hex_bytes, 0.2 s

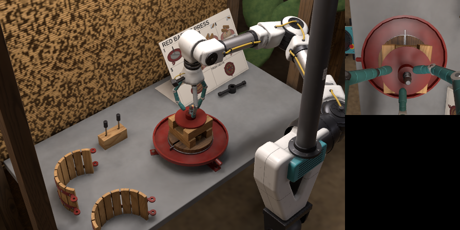R 53 1213 1398, -1 100 2, -18 -2 98, 45, tips 0 -29 199, 25 15 199, -25 15 199. Base. Camera 1422, -1 66 75, 100 1 0

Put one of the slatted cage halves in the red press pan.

8057658008528077CFBD9800800800800800800800800800800800800
